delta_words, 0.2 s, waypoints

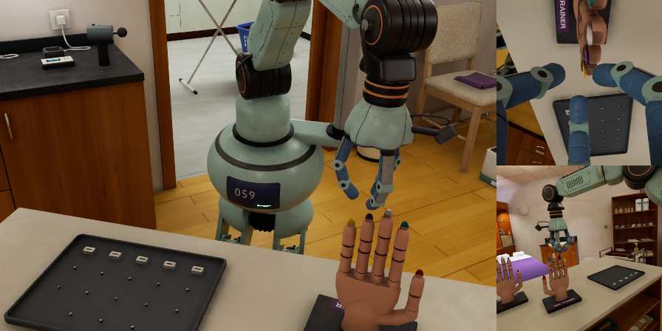R 185 402 656, -3 100 -1, -78 -4 -63, 26, tips 0 -22 147, 18 11 146, -17 10 147. Base. Camera 684, 1 48 88, 100 -1 0

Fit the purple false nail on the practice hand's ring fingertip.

R left 9 up 29 away 33 tipright 1 open 8t500496500i503502500m496503500 B500500500
